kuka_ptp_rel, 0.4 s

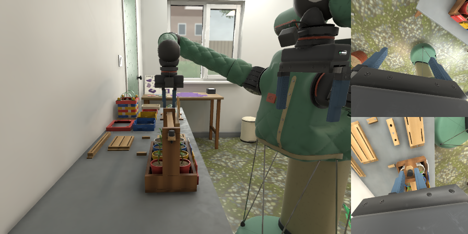R joints 121 38 -110 120 -69 79 1, 623 -81 200, 0 0 -100, -97 26 0, 26. L joints 110 82 -83 135 -68 107 -123, 473 398 270, 0 0 -100, 0 -100 0, 110. Torso joints 531. Base. Camera 850 718 351, -29 -93 -23, -95 30 1

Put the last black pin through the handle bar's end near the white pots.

R: PTP_REL {A1 4.68, A2 1.62, A3 3.29, A4 4.61, A5 5.35, A6 2.59, A7 3.33}
R: GRIP(30.0)
